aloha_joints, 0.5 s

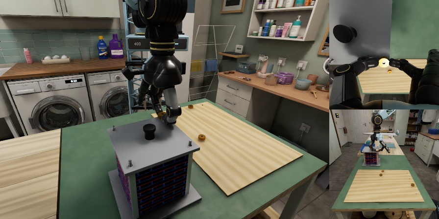R joints 28 57 47 94 -50 53 -161, 776 45 174, -1 0 -100, -94 -34 0, 23, tips 0 -25 157, 30 118 163, 0 21 160, -30 118 162. Torso joints 701. Base. Camera 1213 17 413, -89 7 -44, 7 100 1
[0.480, 0.996, 0.824, 1.639, -0.880, 0.924, -2.807, 0.15, 0.000, -0.025, 0.157, 0.030, 0.118, 0.163, 0.000, 0.021, 0.160, -0.030, 0.118, 0.162, 0.701, 0.000, 0.000, 0.000]

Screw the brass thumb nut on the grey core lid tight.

[0.381, 0.925, 0.660, 1.637, -0.712, 0.840, -2.095, 0.05, 0.000, -0.020, 0.155, 0.030, 0.103, 0.173, 0.000, 0.012, 0.156, -0.030, 0.103, 0.172, 0.702, 0.000, 0.000, 0.000]
